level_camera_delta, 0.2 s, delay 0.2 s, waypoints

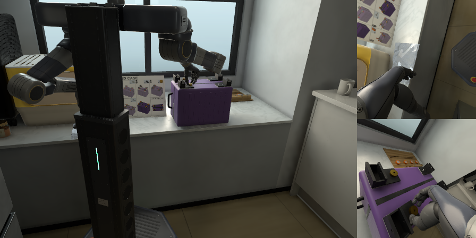R 87 426 1512, 1 100 0, 71 -1 70, 28, tips 15 25 124, 24 67 125, 6 69 125, -10 41 61, -21 40 55. L -485 579 1149, -38 86 -34, -23 -44 -87, 96, tips 15 12 123, 21 -106 124, 4 -106 125, -13 -107 122, -28 -104 102. Base. Camera 1392, 1 41 91, 100 -3 0

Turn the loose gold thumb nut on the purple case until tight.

R500502499500419501501t500501500i500501501m501500500r500500503l500500503 L500500500 B500500500
